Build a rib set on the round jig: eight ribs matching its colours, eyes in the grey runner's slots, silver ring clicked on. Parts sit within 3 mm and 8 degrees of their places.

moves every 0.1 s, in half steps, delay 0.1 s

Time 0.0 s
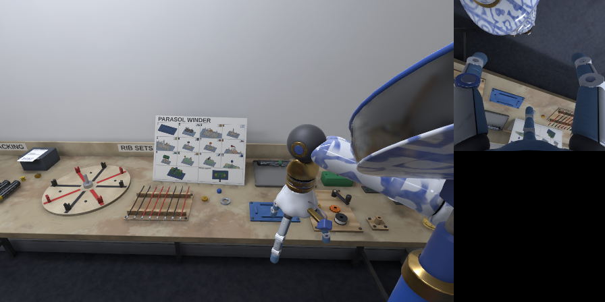C529 R539620361499600500401499514142t500418647i571541647m429541647e603574313

hold
R500498500
R500492500e500492500
R500484500e500482500
R500476500e500474500
R500468500e500468500
R500460500e500462500
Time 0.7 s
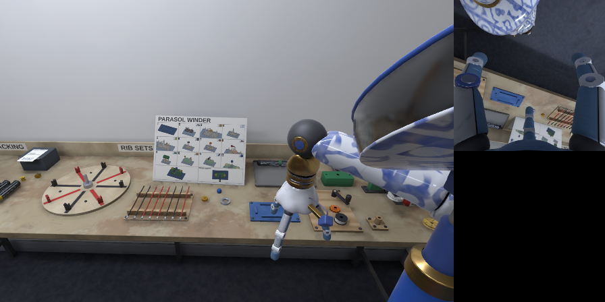C529 R539616361499600500401499514142t500418647i571541647m429541647e603571313

R502454500e500460500
R502448500e498460502
R500454500e500460502
R500462500e500460500
R500462500e500460500
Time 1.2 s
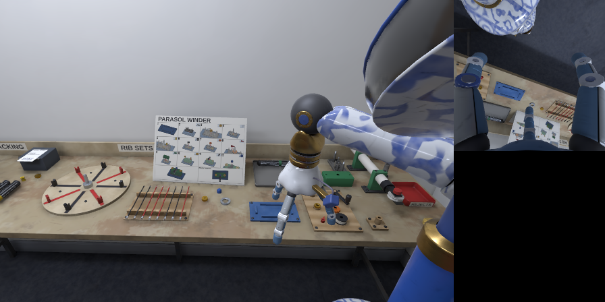C529 R539604361499600500401499514142t500418647i571541647m429541647e603560313

R500460500e500460500
R500460500e500460500
R500458500e500460500
R500460500e500460500
R500462500e500460500
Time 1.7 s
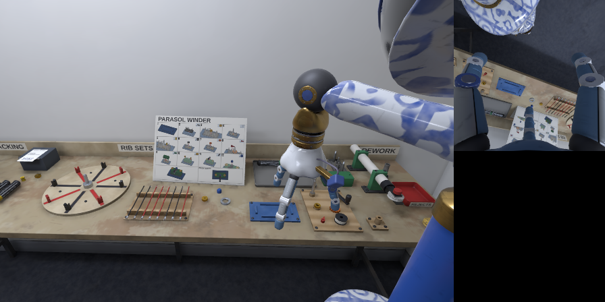C529 R539592361499600500401499514142t500418647i571541647m429541647e603549313

R500458500e500460500
R500458500e500460500
R500462500e500460500
R500464500e500460500
R500458500e500460500
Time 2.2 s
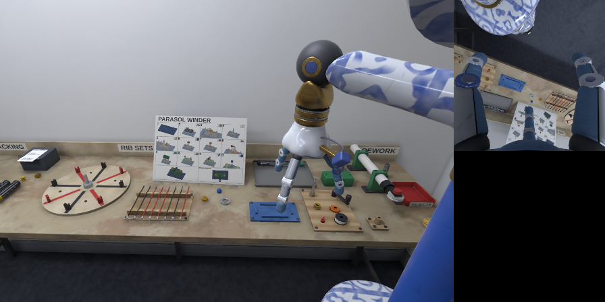C529 R539582361499600500401499514142t500418647i571541647m429541647e603538313

R502458500e500460500
R502462500e500460500
R500460500e500460500
R500458500e498460500
R500460500e500460500
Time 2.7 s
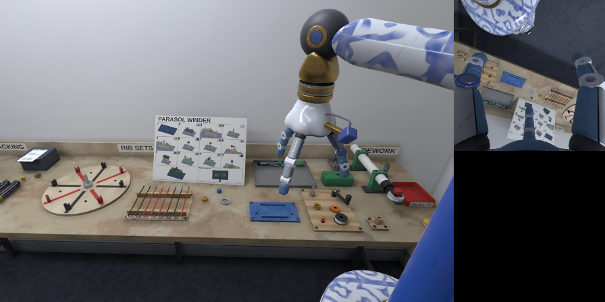C529 R539570361499600500401499513142t500418647i571541647m429541647e603527313

R500462500e500460500
R500462502e500460500
R500458500e500460500
R500460500e500460500
R500462500e500460500
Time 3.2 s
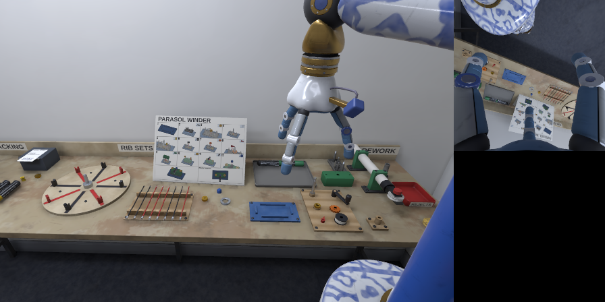C529 R539559361499600500401499514142t500418647i571541647m429541647e603515313

R500460500e500460500
R500458500e500460500
R500460500e500460500
R500464500e500460498
R502470500e502460496
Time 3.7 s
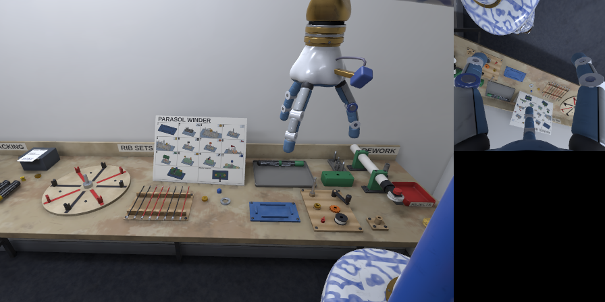C529 R539548361499600500401499514142t500418647i571541647m429541647e603504313

R502478500e502468498
R500488500e500484500
hold
hold
hold
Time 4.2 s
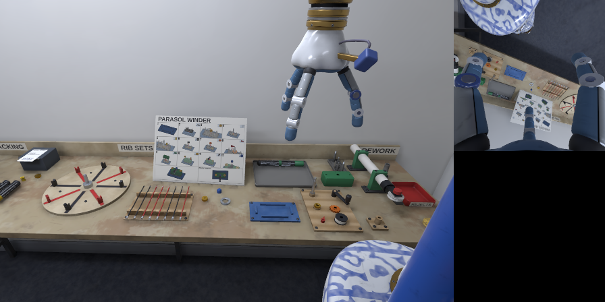C529 R539544361499600500401499514142t500418647i571541647m429541647e603498313

hold
R500498500 B503500501
B509500503
B518501506
B526501509
B533501512
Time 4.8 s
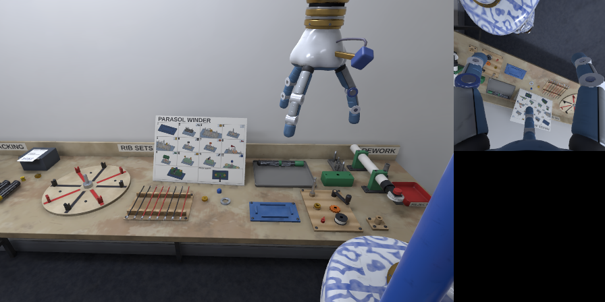C529 R539543365499600500401499512142t500418647i571541647m429541647e603498317

B539502513
B543502514
B545502515
B544502516
B542502515
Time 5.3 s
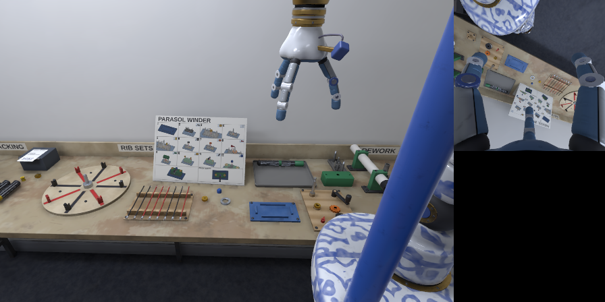C529 R538543385499600500400499507142t500418647i571541647m429541647e605498338

B539502513
B533501511
B526501509
B518501506
B509500503
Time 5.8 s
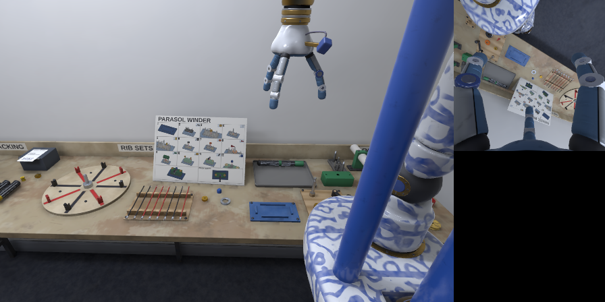C529 R536543401499600500400499502142t500418647i571541647m429541647e605498358

hold
hold
hold
hold
hold
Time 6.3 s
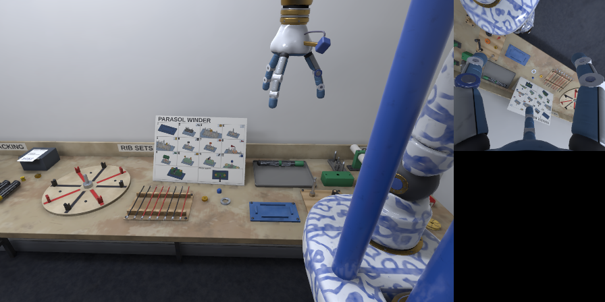C529 R536543401499600500400499502142t500418647i571541647m429541647e605498360

hold
hold
R502500502
R512508512t500506500i495497500m505497500
R526518527t500512500i490494500m510494500
R544528548t500511500i490494500m510494500
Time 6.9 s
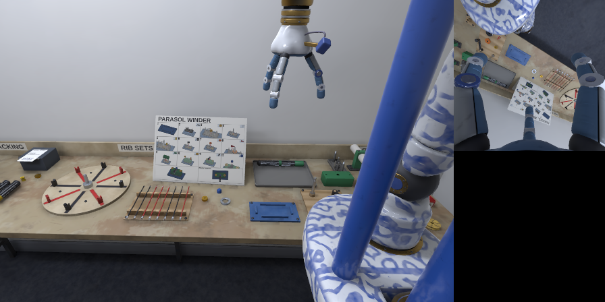C529 R537544402500600500400500502142t500420647i569540647m431540647e605498360

R560540565t500509499i491495499m509495499
R571548579500502500500t500506500i491495500m509495500
R578552589t500505500i490495500m510494500
R581556591t500506500i490494500m510494500
R583556592t500507500i490494500m510494500
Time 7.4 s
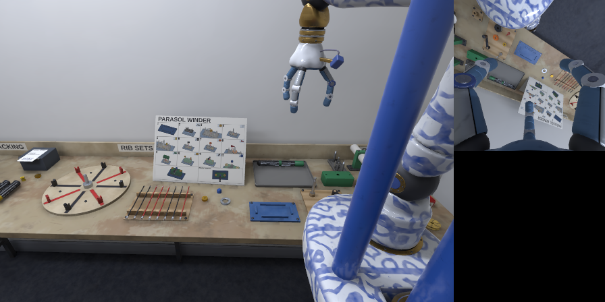C529 R554556421499600499400499503109t500435647i553531647m447531647e607498359

R583556592502502498500t500508500i490494500m510494500
R584556590t500508500i490494500m510494500
R586556586t500508500i490494500m510494500
R591558583502502498500t500508500i490494500m511494500
R596558578t500508500i489494500m511494500
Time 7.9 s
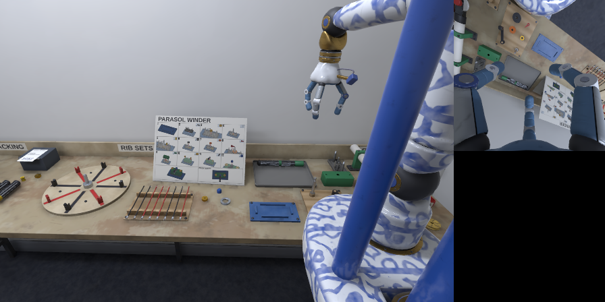C529 R577571445499600499400499504078t500447647i538522647m462522647e604497369

R599556574t500511500i495497500m505497500
R602556569t500512500i495497500m504498500
R606558565502502498500t500512500
R610558558t500505499i492495498m508495498
R611556552t500517494i476486489m524486489
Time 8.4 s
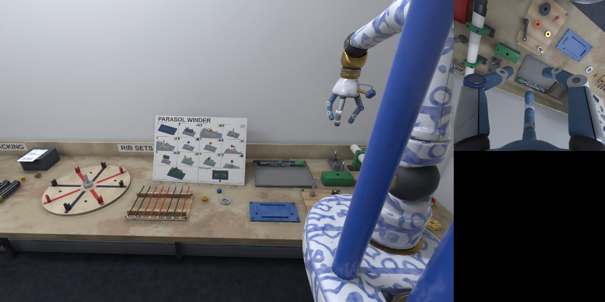C529 R605587465499600499400499505051t500463647i528516647m472516647e602499388

R613556548502502498500t500502500i499500500m501499500
R616556547t500499502i508505503m492505503
R616556545t500495503
R616556545502502498500
R616556543
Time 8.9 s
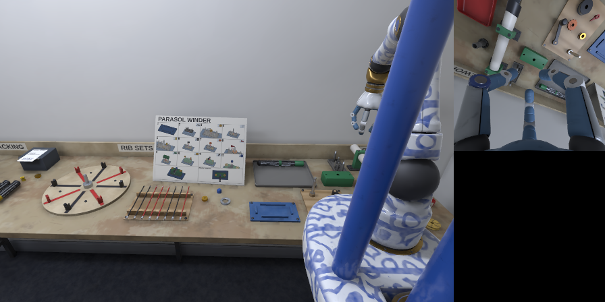C529 R636603477499600499400499506043t500469647i525514646m475515646e609507409

R616556543
R608562541500502498500
R597568539
R579574534
R564580529
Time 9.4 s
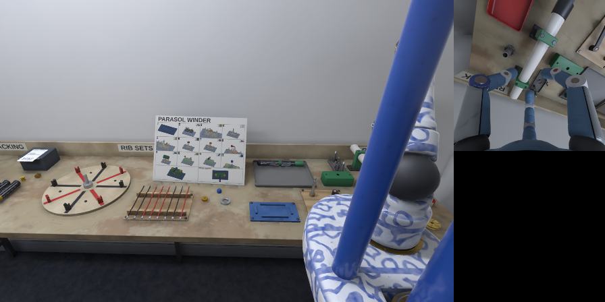C529 R666620488500600498400500508047t500468647i527516647m473516647e625524427

R545580524
R531578520e523556530
R520562516e514546523
R510544510502502500500e512530512
R505522505e505514507
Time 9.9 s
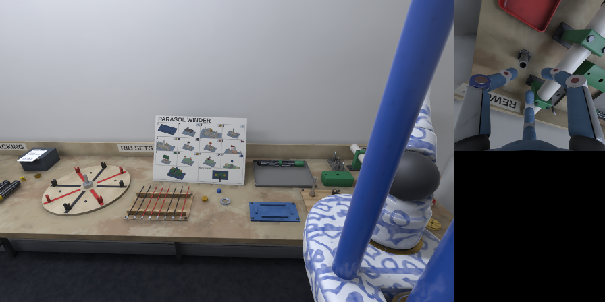C529 R678640494500600499400500508047t500468647i527516647m473516647e634541437

hold
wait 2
R500500500
hold
hold
R507514495
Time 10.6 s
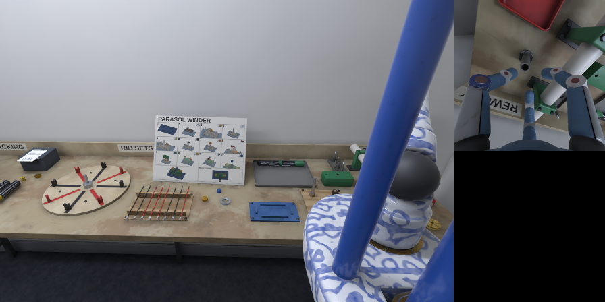C529 R679643495500600500400500509047t500468647i527516647m473516647e635542438

R516528493
R515538495
R511542496
R507540497
R502532500
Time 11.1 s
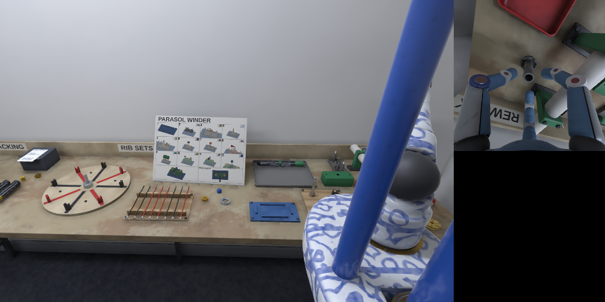C529 R682651493500600499400500509047t500468647i527516647m473516647e638547439

R500518500
hold
hold
hold
R500500500t500504500i497498500m503498500
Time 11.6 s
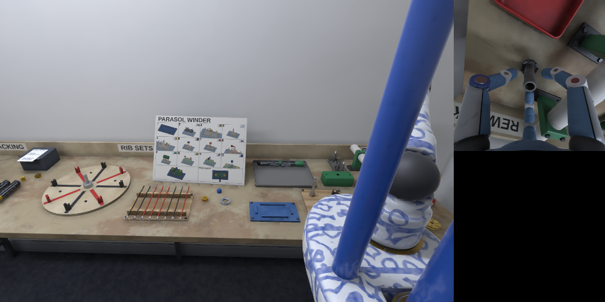C529 R682655493500600499400500509047t500468647i527516647m473516647e639550440

Rt500506500i495497500m505497500
Rt500506500
Rt500506500i495497500m505497500
Rt500506500i495497500m505497500
Rt500506500i495497500m505497500
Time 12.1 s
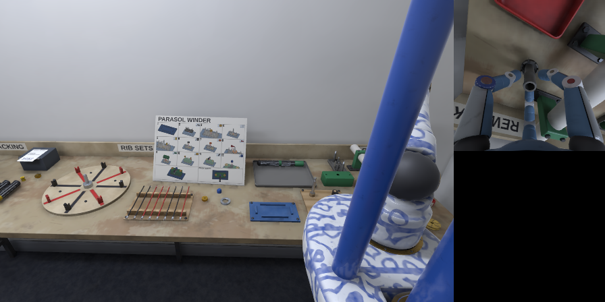C529 R682655493500600500400500509032t500477647i521512647m479513647e639550440

Rt500506500i495497500m505497500
Rt500506500i495497500m505497500
Rt500506500i495497500m505497500
Rt500506500i495497500m505497500
Rt500504498i495497497m505497497
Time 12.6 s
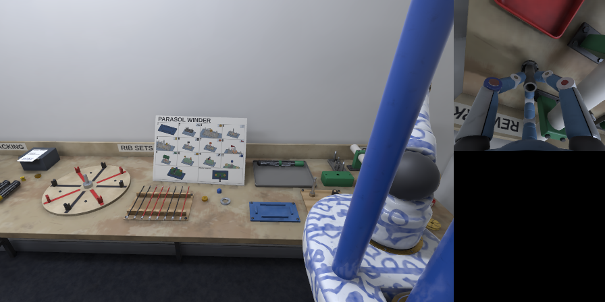C529 R682655493500600500400500509018t500485647i515509648m485509648e639550440

Rt500509494i487492492m512493492
Rt500515491i480488487m519488487
Rt500516491i479488487m520488487
R500496500
R500480500
